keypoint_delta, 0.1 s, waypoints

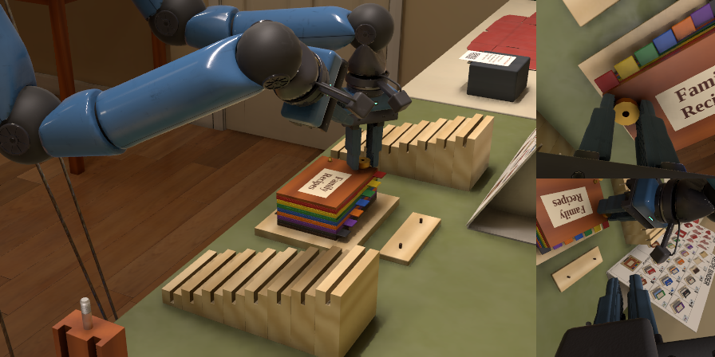R 100 408 1043, 46 58 68, 32 -82 48, 10. L 152 566 1224, -1 100 1, -95 0 -32, 25. Base. Camera 1476, 0 44 90, 100 1 0

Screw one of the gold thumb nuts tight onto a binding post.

R500501500499499500499499500 L499500500509500520493500479 B500500500
